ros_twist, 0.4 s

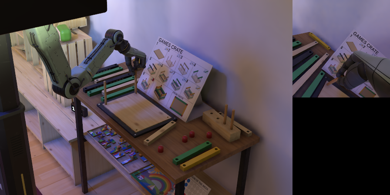R 628 123 145, 0 -3 -100, 100 -2 0, 0, tips 15 45 148, 28 60 150, 8 53 83, -13 50 74. Base. Camera -605 -1615 1289, 51 68 -52, 80 -60 0

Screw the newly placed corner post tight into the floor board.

twist: {linear: {x: 0.000, y: 0.000, z: 0.000}, angular: {x: 0.00, y: 0.00, z: 0.00}}
gripper: {position: 0.000}
thumb: {thumb_x: 0.011, thumb_y: 0.001, thumb_z: -0.002}
index: {index_x: -0.010, index_y: 0.003, index_z: 0.000}
middle: {middle_x: 0.000, middle_y: 0.000, middle_z: 0.000}
ring: {ring_x: 0.000, ring_y: 0.000, ring_z: 0.000}
cmd_vel: {linear: {x: 0.000, y: 0.000}, angular: {z: 0.002}}
